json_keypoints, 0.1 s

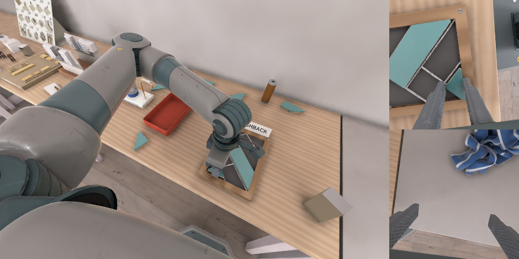R 446 -581 270, 0 0 -100, 0 -100 0, 128. L 381 57 41, 0 0 -100, -100 7 0, 33. Base. Head 24 52. Camera 123 28 578, 56 25 -79, 41 -91 0
{"right": {"points": [446.0, -581.3, 389.7, 445.7, -507.0, 269.9, 445.8, -655.0, 269.6]}, "left": {"points": [381.0, 57.2, 161.4, 355.0, 59.2, 41.4, 407.4, 55.7, 41.5]}, "base": [0.0, 0.0, 0.000], "head": [0.419, 0.907]}

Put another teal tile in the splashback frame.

{"right": {"points": [445.8, -580.8, 389.9, 445.6, -506.7, 270.0, 445.7, -654.7, 269.8]}, "left": {"points": [381.0, 57.1, 151.8, 371.5, 57.9, 31.8, 391.4, 56.6, 31.8]}, "base": [-0.1, 0.0, 0.000]}
